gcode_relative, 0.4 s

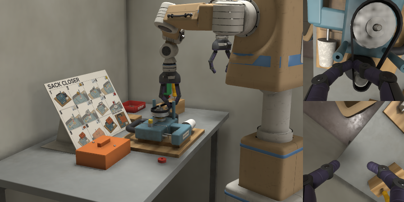R 430 -217 247, 0 0 -100, 48 88 0, 47, tips 0 -32 146, 0 32 147. L 449 100 126, -3 -2 -100, 81 58 -3, 0, tips 0 6 145, 0 -7 145. Base. Camera -680 1214 512, 73 -65 -23, -67 -75 0

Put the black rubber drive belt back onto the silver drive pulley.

T1 G91 G1 X0.0 Y0.0 Z0.0 A0.0 B0.0 C0.0 S47.3
T2 G91 G1 X0.2 Y0.0 Z-8.9 A0.0 B0.0 C0.0 S0.1
T2 M100 (index) 0.0 1.2 -1.0
